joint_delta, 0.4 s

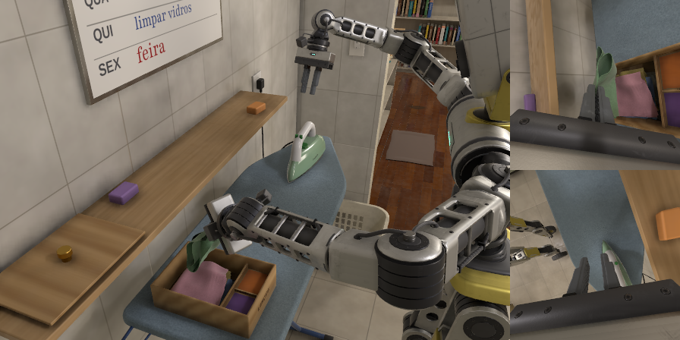R joints 117 55 -99 75 -62 94 -55, 504 -304 1211, 10 34 -94, 98 -21 3, 20. L joints 102 65 -111 92 119 -31 -114, 577 275 1079, 59 -51 -62, -54 32 -78, 3. Torso joints 485. Base. Camera 236 941 1653, 30 -81 -50, -94 -33 -2

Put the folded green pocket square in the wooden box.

L460493532461553501443501
